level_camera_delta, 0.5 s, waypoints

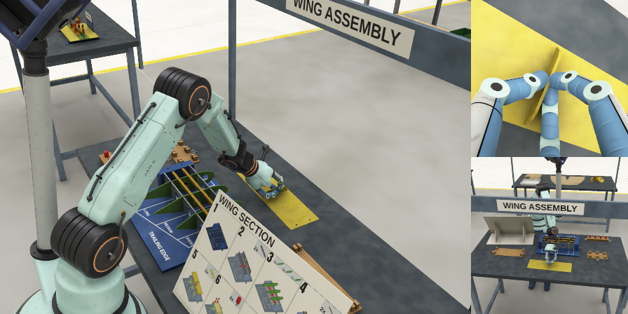R 136 915 1214, 56 77 31, 48 0 -88, 0, tips 0 -10 146, 5 4 146, -6 4 146. Base. Camera 939, 0 54 84, 100 -1 0

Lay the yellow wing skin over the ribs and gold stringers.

R475436491500500500510t500517490i480488485m518488485 B500500500
